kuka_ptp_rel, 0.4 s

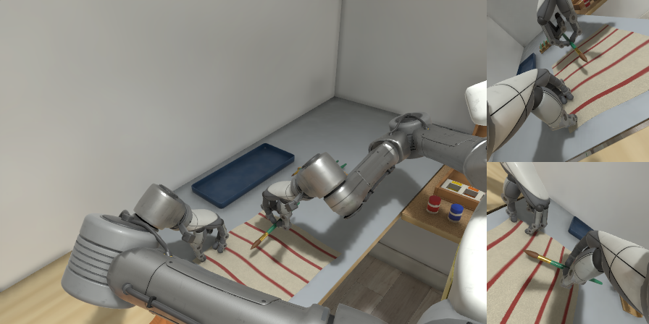R joints 55 54 -70 136 29 -97 98, 554 -153 60, 4 0 -100, 99 -15 4, 0, tips 18 40 122, 19 60 123, 7 48 70, -11 46 62. L joints 92 34 -117 71 -17 38 94, 655 -8 16, 0 0 -100, 7 100 0, 32, tips 15 -27 134, 26 -75 135, 6 -75 135, -11 -43 72. Torso joints 641. Base. Camera 91 482 747, 56 -63 -54, -76 -64 -5

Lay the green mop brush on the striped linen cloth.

R: PTP_REL {A1 -0.03, A2 -8.72, A3 -3.91, A4 -6.02, A5 -2.28, A6 -1.78, A7 2.76}
R: GRIP(0.5)
L: PTP_REL {A1 -0.05, A2 -0.03, A3 -0.01, A4 0.04, A5 -0.04, A6 -0.11, A7 0.00}
SET_torso({t1 1.0})
